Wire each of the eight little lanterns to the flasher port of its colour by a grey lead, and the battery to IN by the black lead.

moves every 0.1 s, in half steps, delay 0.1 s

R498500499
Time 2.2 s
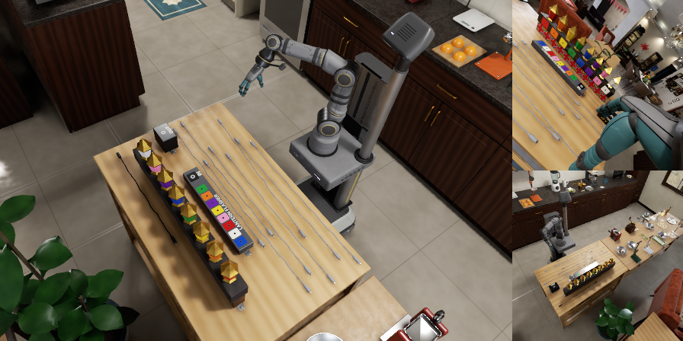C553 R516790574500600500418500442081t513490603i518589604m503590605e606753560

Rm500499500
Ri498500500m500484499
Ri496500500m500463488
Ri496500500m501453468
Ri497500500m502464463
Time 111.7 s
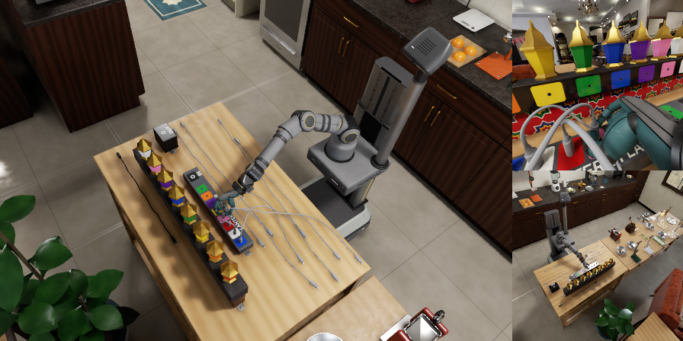C553 R489849452493564423400498508003t516527591i516548592m505538554e570805546

Rt499507497i501493496
Rt500511495i502490494
Rt502519489i504483488m500499501
R499502502499500502500t503527480i506476479
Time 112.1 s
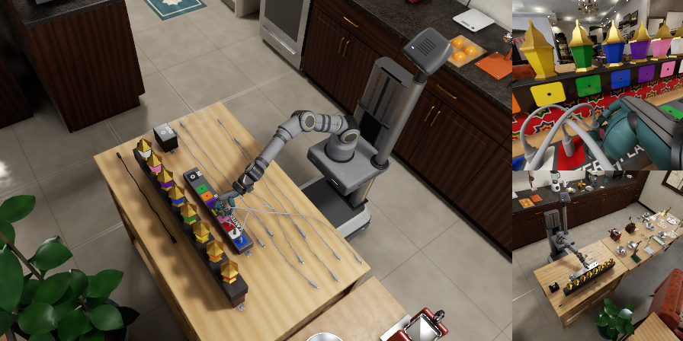C553 R489849452493564423400498508003t516527591i516548591m505538553e570805546

Rt503528479i504476478
R500502500502498501500i506475478
R500506500502488501500t503529478m500501499
R501508498501478503500
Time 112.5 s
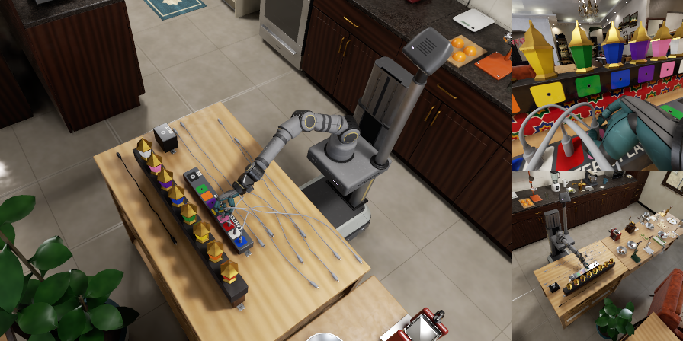C553 R489849453492563423400498508002t517528591i516548591m505537554e570805545

R498512499499468502500
R499512497499470502500
R501516498500490500500
R504520497501516498500
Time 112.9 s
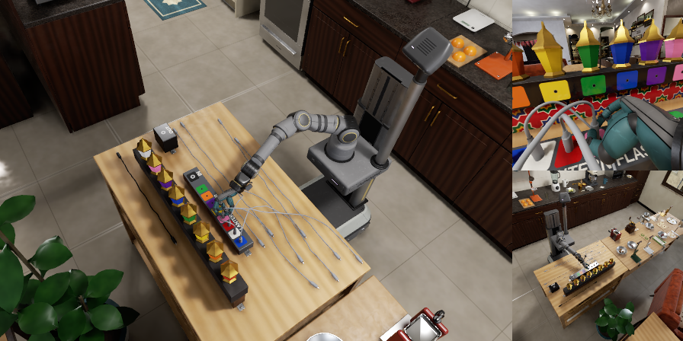C553 R489850453503563423400496494002t518529591i515549591m505538553e565813551

R506522496501536498500
R507518499501546498500t499525479i507473476e560424423
R506516501501548498500t499525479e559444424
R504514502499544497500e545470440
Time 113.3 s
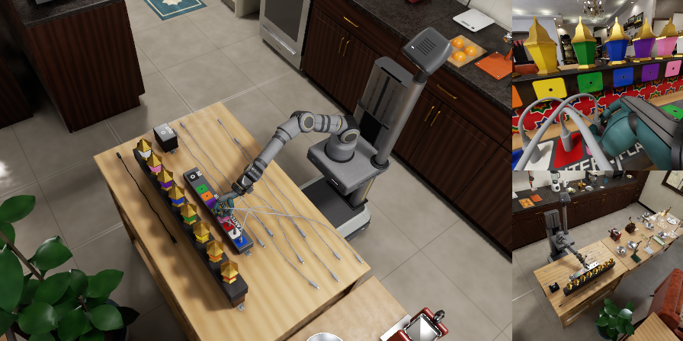C553 R489852452492564423400496507000t521534589i515551592m505538553e571805544

R502514501501518498500
R500514500501488498500
R500516500501464498500
R499516497501456498500
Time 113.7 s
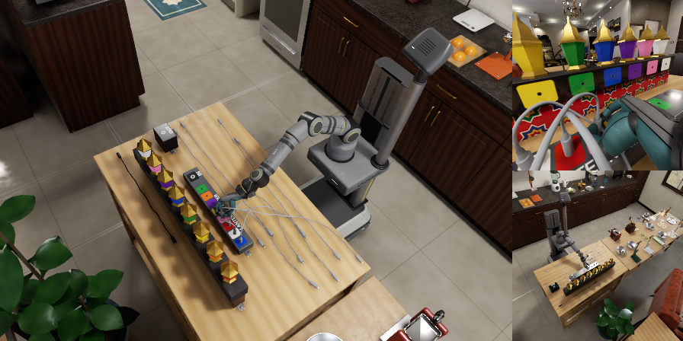C553 R489852453481564425402496521000t521534589i515551592m505538553e576801538

R499514497500452500500
R496512498500456500500t498521482i508470475
R495504506498480499500t498516488i506474478
R498504508498506499500t497513492i506477480
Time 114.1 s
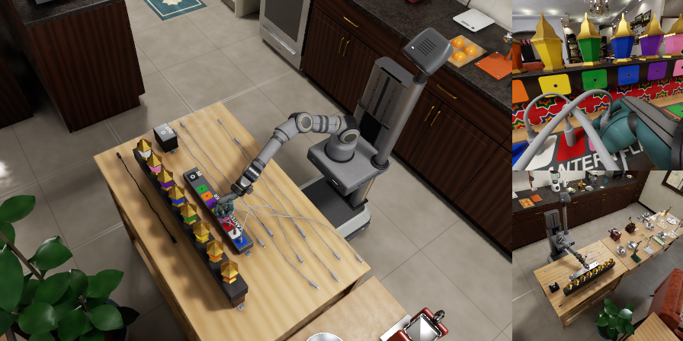C553 R490853451501564423400496495000t523544582i516543590m505538550e566812548

R502504510500526500500t497513493i506478480
R501504512500532500500t498514492i506479478
R499502511501524498500t497514490i506479476
Rt497513490
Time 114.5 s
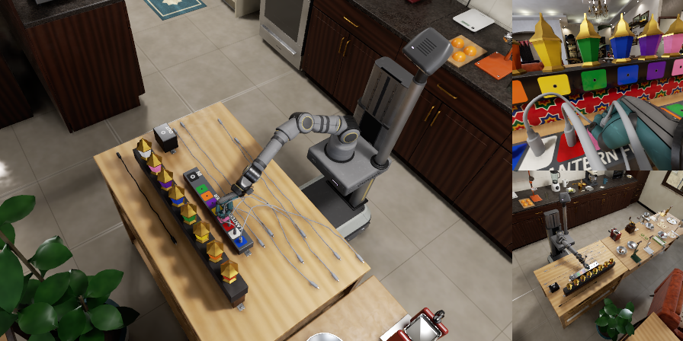C553 R490853451496564423400496502000t524549582i517537590m505538550e570807545

R497502512
hold
R497502512500502500500
hold
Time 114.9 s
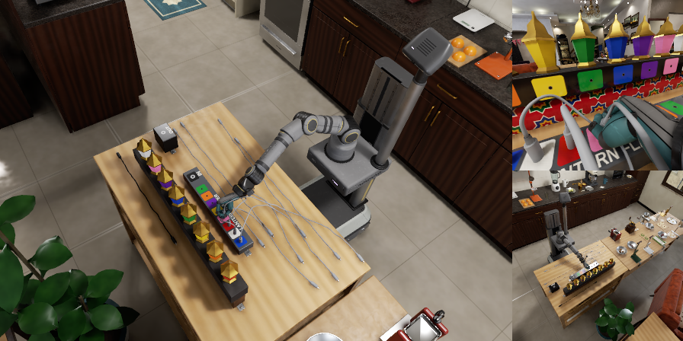C553 R490853451492564423400497507000t524550583i517537591m505538551e572804542

hold
Ri506480475
Rt498512489i506480476
R498500508t496506495i504486484m500499504
R497498505t495497502i502495494m500498508
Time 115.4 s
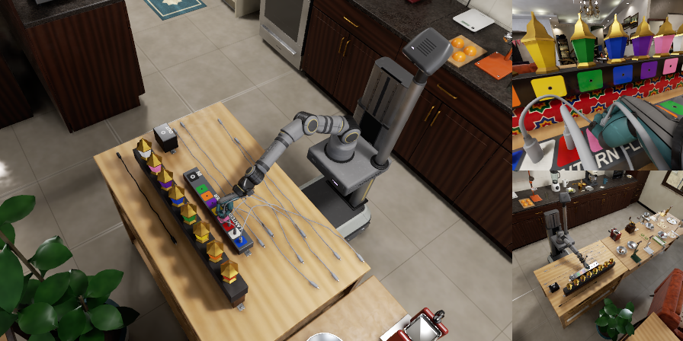C553 R490853451492563423400496508000t524550583i517537591m505538551e572804541

R497496505t491483508i499509501m500498511
R498494508t491475508i498516501
R499492511t489468508i497519500m500500509
R499490511t489469506i498515499m501501507
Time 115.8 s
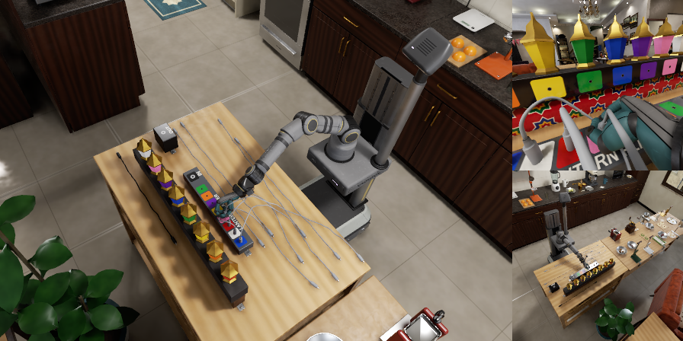C553 R489852452491564423400497508000t521537588i515547592m505536559e572804542

R501492507t491481500i499506500m500501504
Rt498497499m500500501
R499496502t501506499m500500499
Rt503509499
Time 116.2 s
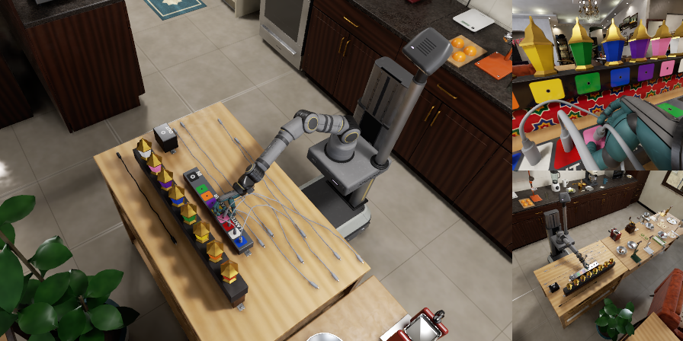C553 R489851453491564423400497508020t512515591i514557592m505537564e572803543

Rt502506500
Rm500500499
hold
hold
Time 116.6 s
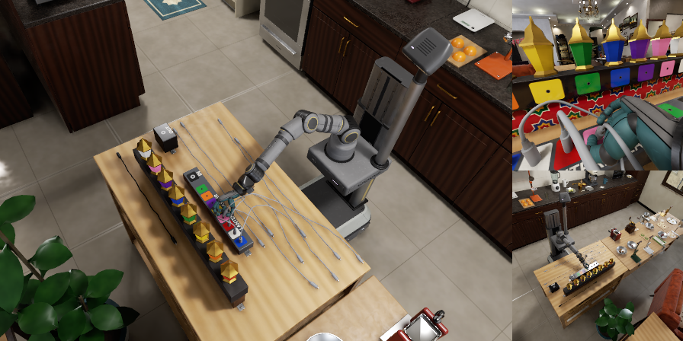C553 R489851453491564423400497508012t514522591i514556592m505537563e572803543

hold
hold
hold
R504498506
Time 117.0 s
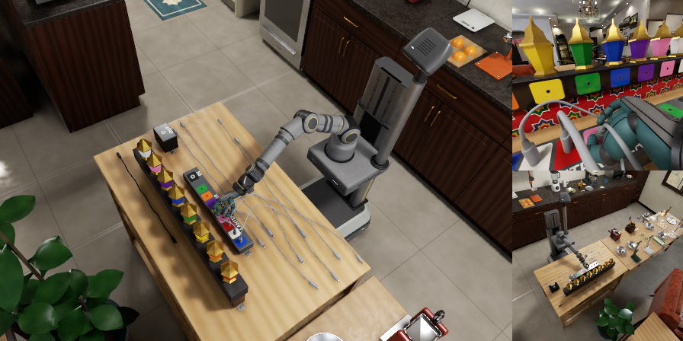C553 R489851453491564423400497508012t514522591i514556592m505537562e572803543

R506496510
R506494514
R506494514
R506494514
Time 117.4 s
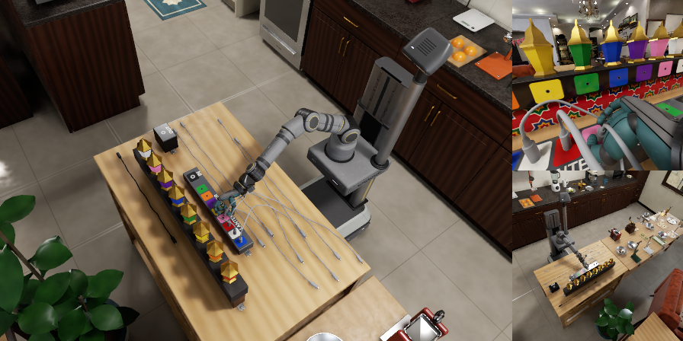C553 R490850454491563423400497508012t514522591i514556592m505537562e573801543

R505496512
R505496507
R503498504
hold
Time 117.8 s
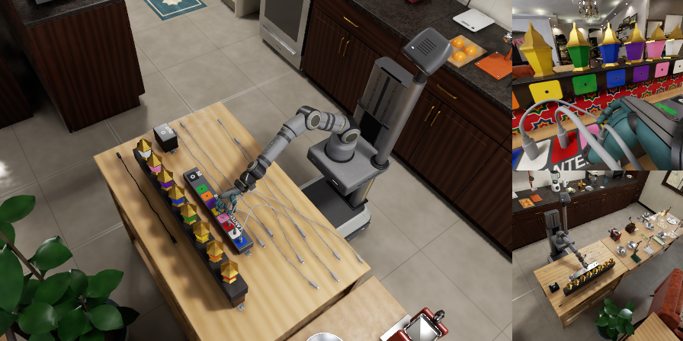C553 R491850456491564423400497508012t514522591i514556592m505537562e574799544

hold
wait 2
Rt501504500i501495500
hold
Ri500495500
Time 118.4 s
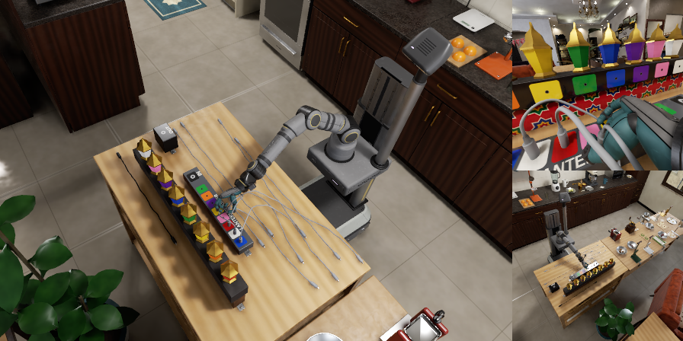C553 R491850456491564423400497508011t514523591i514556592m505537562e575798544

Rt500502500i500495500
Rt500502500i501495500
Rt500502500i501495500
Rt500503500i501495500
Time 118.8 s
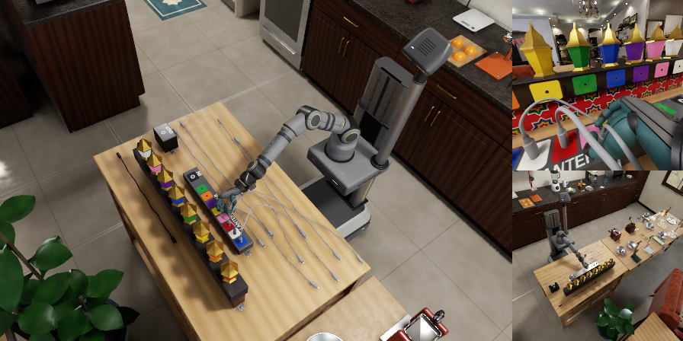C553 R491850456491564423400497508004t515527591i515549592m505537562e575798544

Rt499504500i500495500
Rt499504499i500495499
Rt500504500i501495499
R501494503t500505499i501495498e496500509
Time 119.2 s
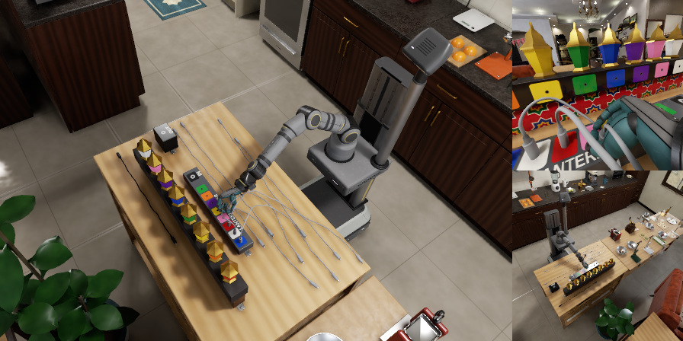C553 R491850456491564423400497508000t514530591i516543592m505537562e575798544

R503486504
R506474510502500501500t500505499
R509468518508498502500t500505499
R509466531515494505500t500506499
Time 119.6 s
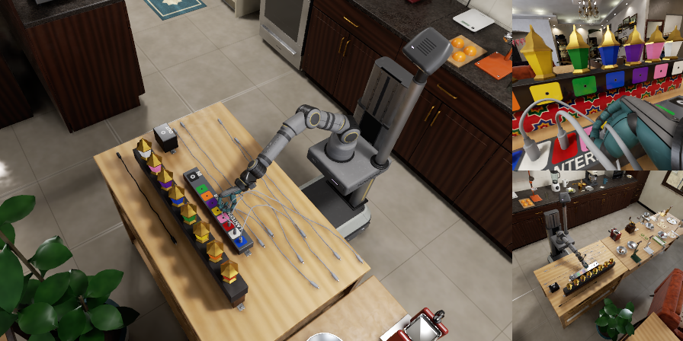C553 R491848456491564423400496508000t514532591i516541592m505537562e574798546

R508472548525490508500
R508476562535486510500t501506499
R508478571541484511500t501507498
R507478572543482512500t501503498i500498499
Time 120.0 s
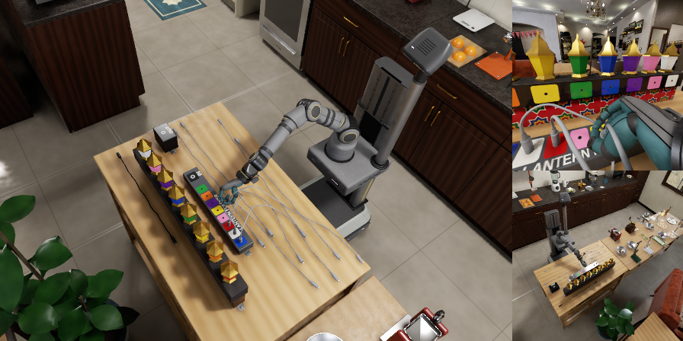C553 R493843463492572431400492503000t514534592i516542592m505537562e575794553

R506478574543482512500t501505497i501496497m500500499
R507480572543482512500t501507495i501493495m500500497
R508484571543482512500t502508495
R509490569543482512500m500500497
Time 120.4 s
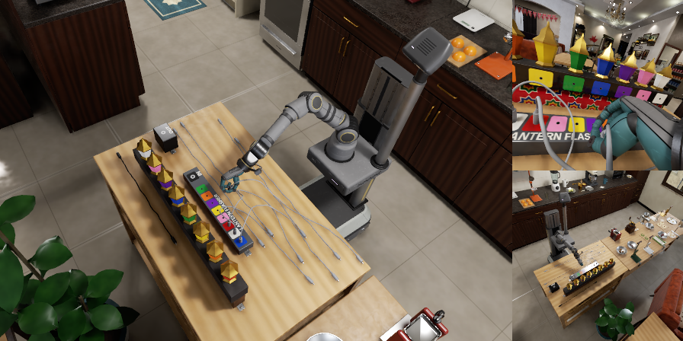C553 R494840476492587450402485490000t514535592i517542592m505537561e577791561

R510496567543482512500i499494496m500500497
R509500564543484512500e517484524
R509506563545484513500m500500497e517484520
R509508560544484515500
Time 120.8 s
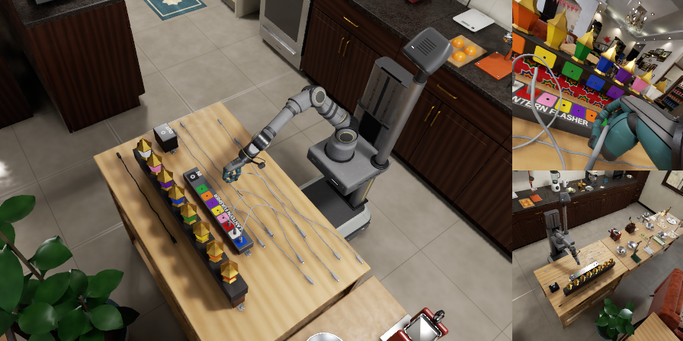C553 R495839487490595470404483478000t514535591i517542592m505537558e580788565

R509512558542482514500m500500498
R509510558543482512500m500500498
R510512561543484512500m500500498
R511510559543484512500m500500498
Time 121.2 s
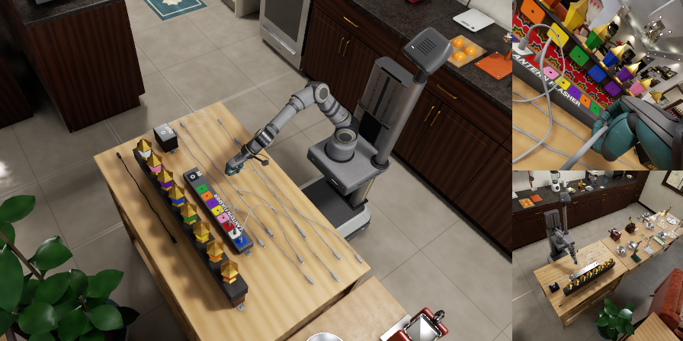C553 R497841499483598495409482462000t513535591i516542592m505537555e583785568

R510512561543484512500m500500498
R510512561543484512500
R510514561543484512500m500500499
R511512559543484512500
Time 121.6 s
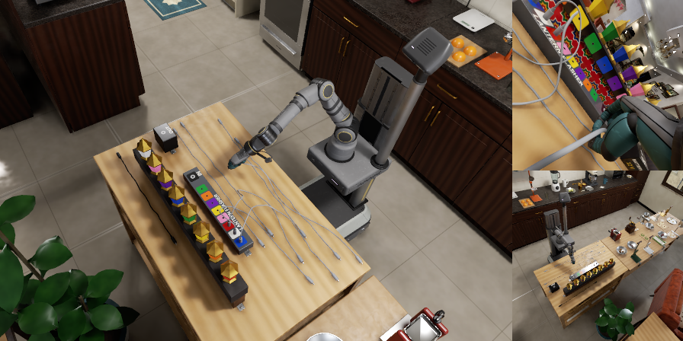C553 R499843510475595518415487449000t513535591i516542592m505538553e588781569

R511514559543482512500e525484503
R510522556541484511500e521488502
R509538554537484511500e513494500
R507554539529488510500e500500496
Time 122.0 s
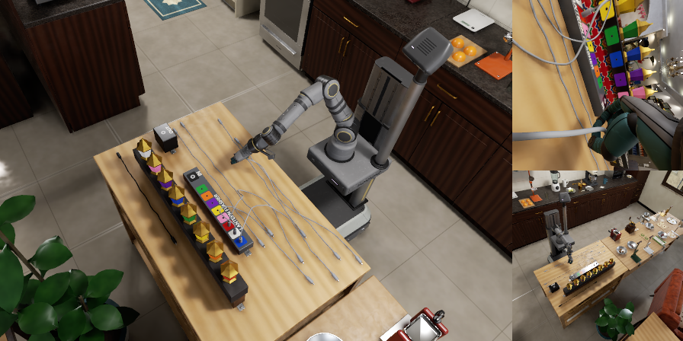C553 R500845521465586538421495439000t513535591i516542592m505538553e592778569

R504566524
R501562507
R500548500t502505497i501495497
R501528498t502506496i501494496
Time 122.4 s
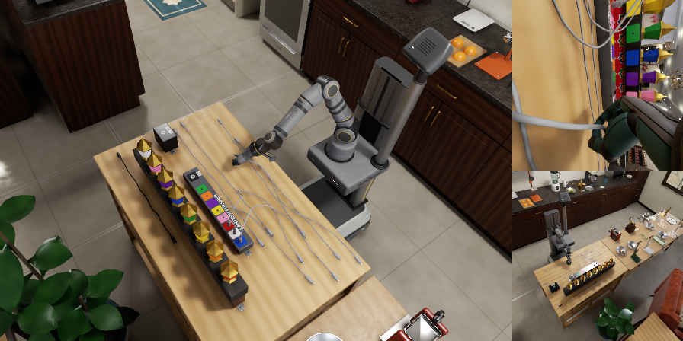C553 R501854527460579546424500434000t513535591i516542592m505538553e591779569

R500514500t502507496i501493495
Ri501493496
hold
hold
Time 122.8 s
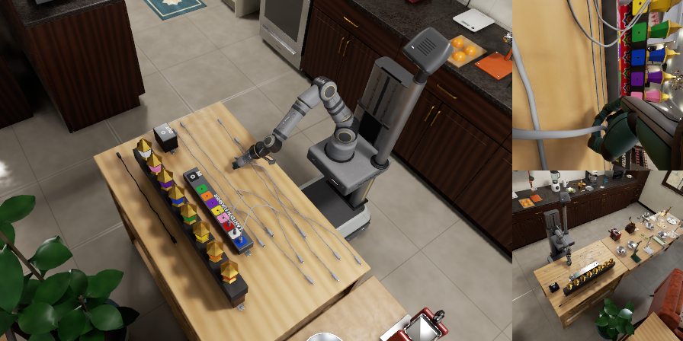C553 R501858526460579546425500434000t514535591i517542592m505538553e589780568

hold
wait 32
R499506502t502509496i500493495
R500514500t502510495i500491494
R500520500i501491494
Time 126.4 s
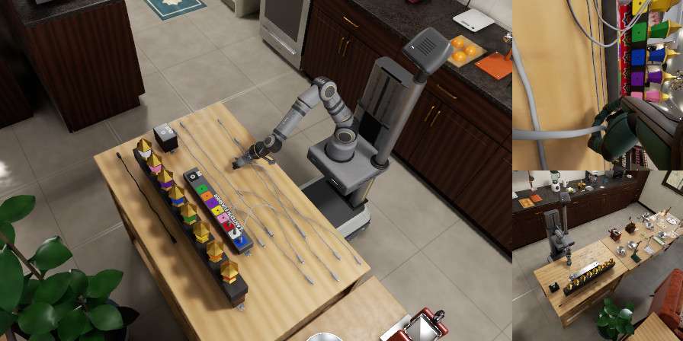C553 R501858526460579546424499434000t514535591i517542592m505538553e589780568

R500518500
R500512500t502504497i500496496m500500502
R499506502t501493499i499509499m500499503
Rt501485501i498517500m500499508
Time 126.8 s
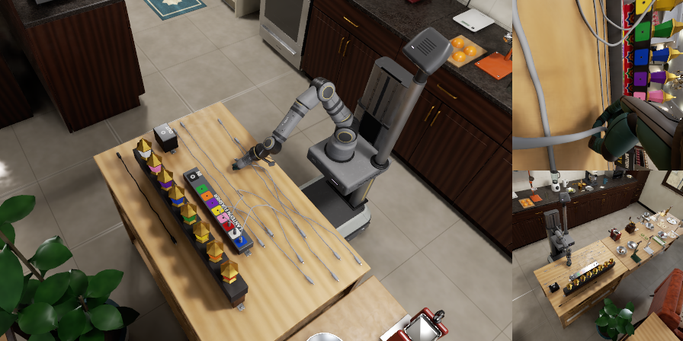C553 R501861526460579546425500434000t513535591i516542592m505538553e588781568

Rt500485500i498517500m500499505
Rt500489500
Rm500500503
Rm500500503
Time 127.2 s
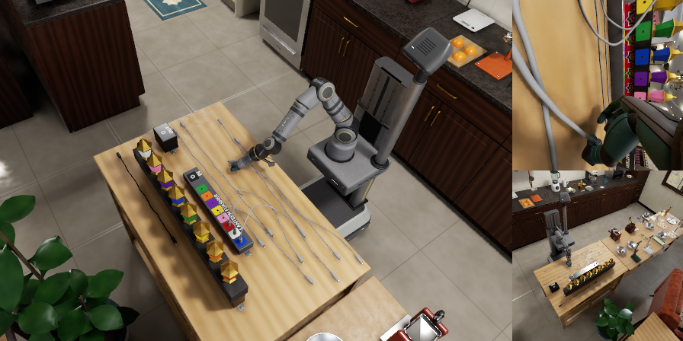C553 R501862527460579546424500434013t514522591i514558591m505537559e588781568

R500498500t500497500i500503500
R502494501t500497500
R504490502
R506488505t499496500i499504500
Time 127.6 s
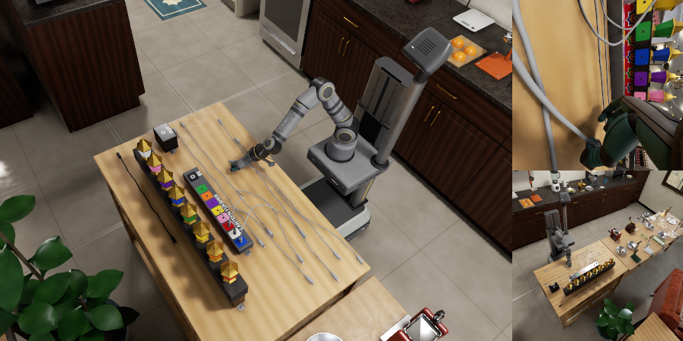C553 R501862527460579546424500434019t514518590i514561591m505537562e588781568

R506488505i499503500
R508484506t498494500i499505500
R506480505t500496500i500502500
R506476505t500494501i500504501
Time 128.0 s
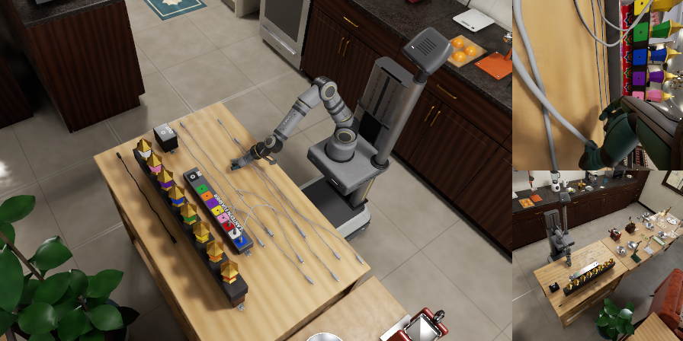C553 R502860527460579546424499434026t513513591i513566591m505537562e590779568

R506476505t500495500i499503500
R507476504t500495502i499504502
R505478503
Rt500500501i500501501
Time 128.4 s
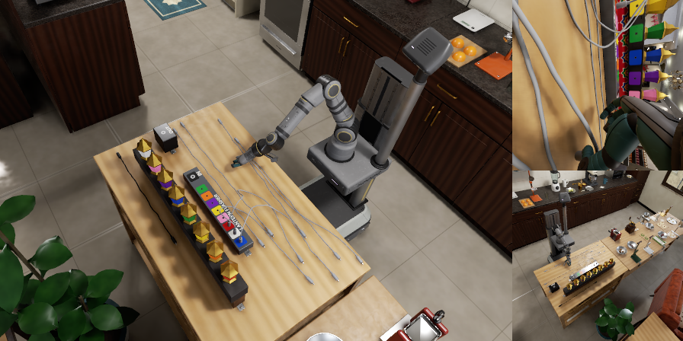C553 R503856528460579546424499434034t513507591i513570592m505537562e593777568

hold
Rt500502500
hold
hold
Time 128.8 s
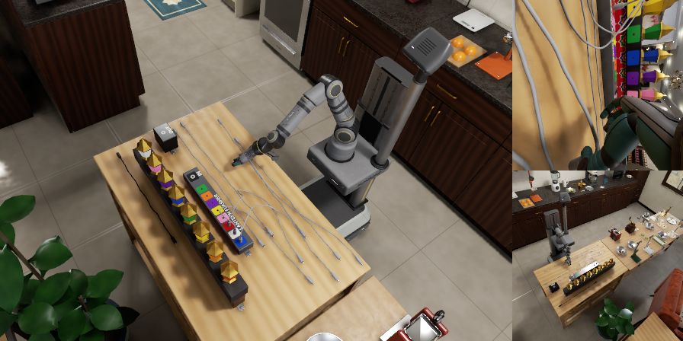C553 R504854528460579546424499434034t513507593i513571593m505537562e595776568

hold
hold
hold
hold
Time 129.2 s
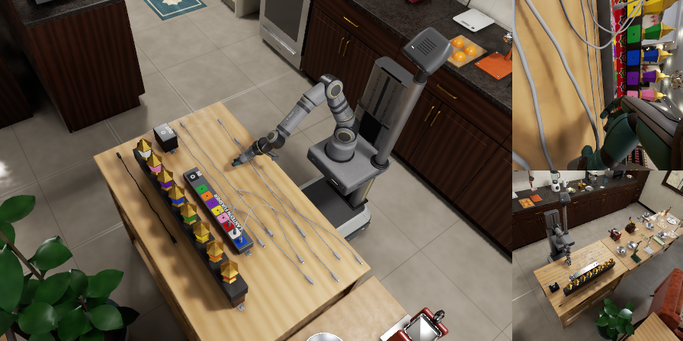C553 R504854528460579546424499434034t513508593i513571593m505537562e595776568

hold
hold
hold
hold
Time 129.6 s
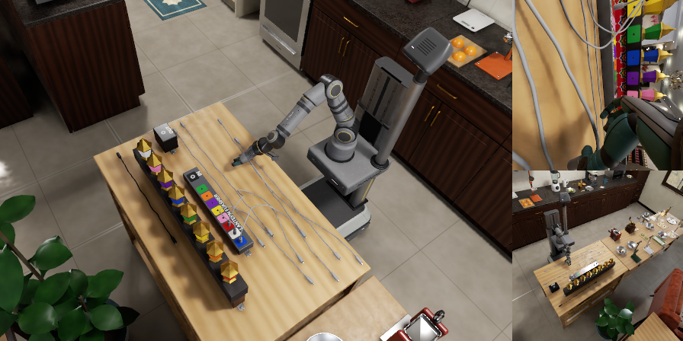C553 R504854528460579546424499434034t513508593i513571593m505537562e595776568

hold
hold
hold
hold
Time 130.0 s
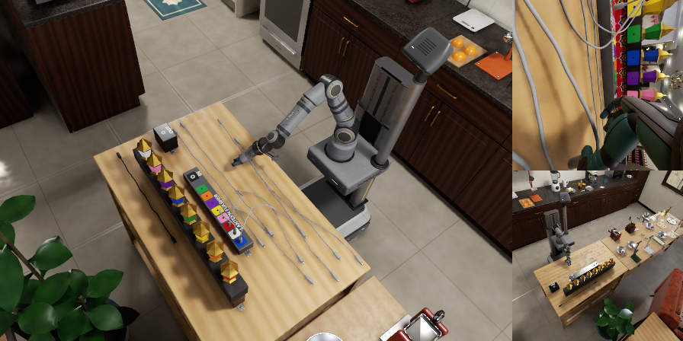C553 R504854528460579546424499434034t513508593i513571593m505537562e595776568

hold
hold
R491502496t500499501i500502502
R483504489t500497502i500503503
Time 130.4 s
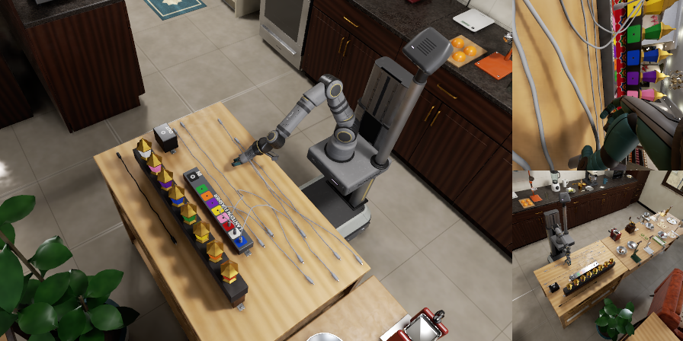C553 R504854528460579546424499434034t513508593i513571593m505537562e595776568

R473508482t500496504i500503504
R470510479t500498502i500501502
R467510477t499497504i500503504
R467510477
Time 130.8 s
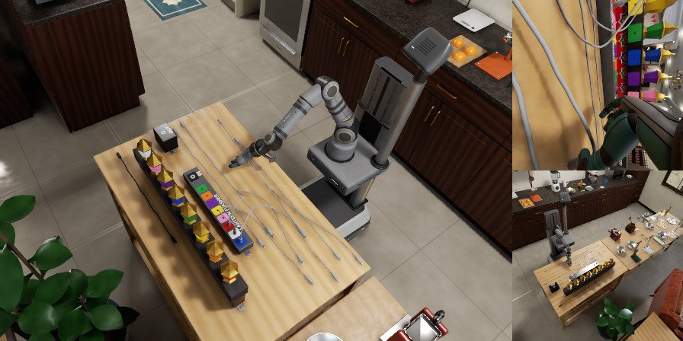C553 R500855526460579546424500435039t513504596i512574597m505537562e590779568

R469508481t500498504i500504504
R477506484t500498502i500501502
R485504490502500501500t500495505i500506505
Rt501489504i501507504
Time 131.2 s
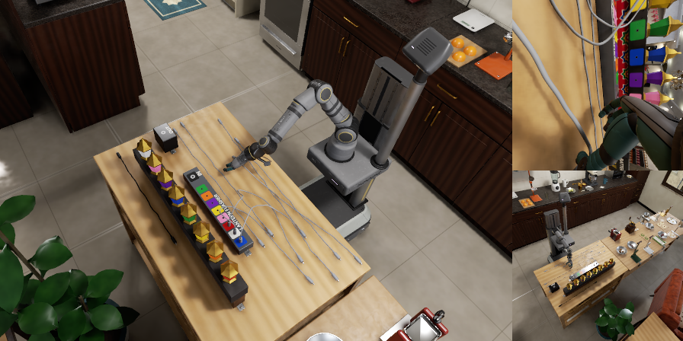C553 R495857523460579546424500435044t513501600i512578601m505537562e585783567

Rt502490503i501508502
Rt500494500i500505499
Rt499497499i500503499
hold
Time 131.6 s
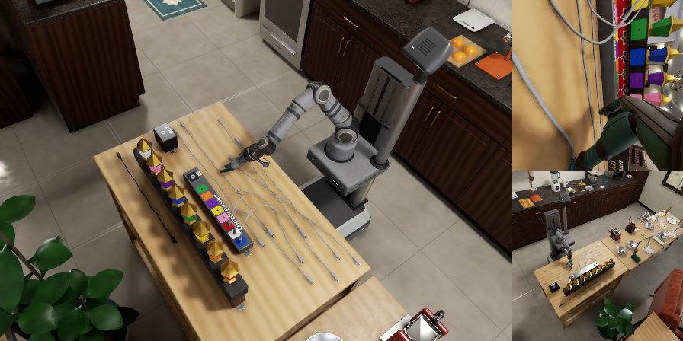C553 R494857522460579547424500435059t514491604i513588604m505537562e584784566

hold
hold
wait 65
R500498504501504498500t500508501i500492501
R500498509501508498500t501512498i500485493e497504505
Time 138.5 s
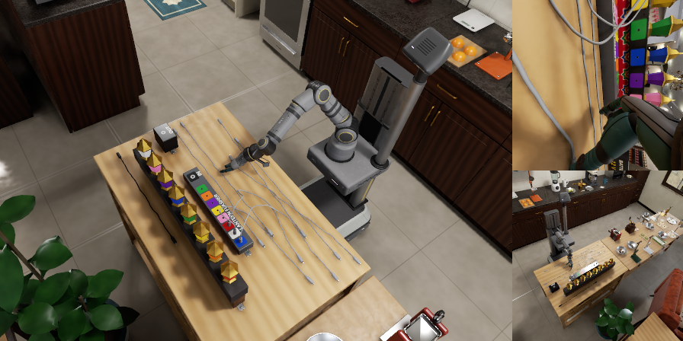C553 R494857522460579547424500435061t512489603i513589604m505537562e584784566

R500496513504510497500t500515492i500483489
R500498518505512498500t500514487i500488487
R501496521506514496500t500510489i501491493
R501498521506514496500t501511493i501490497
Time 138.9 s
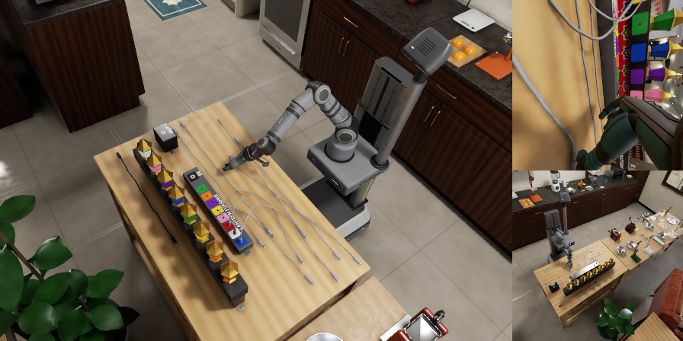C553 R495856524463578550421502438035t513506597i513570594m505537562e584784567

R501496521506514496500t501510497i501495499
R501496521505514498500t500506499i500495500
R501496521505514498500i500496500
R501496521505514498500
